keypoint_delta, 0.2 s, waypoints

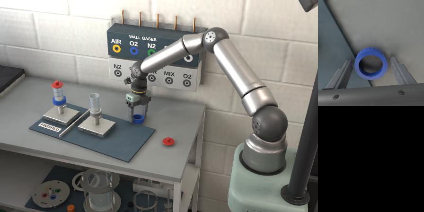R -89 1017 1474, -6 99 -13, 70 14 70, 70. Base. Camera 1890, 0 54 84, 100 -1 0

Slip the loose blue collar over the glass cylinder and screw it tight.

R500500500503501503497499497 B500500500
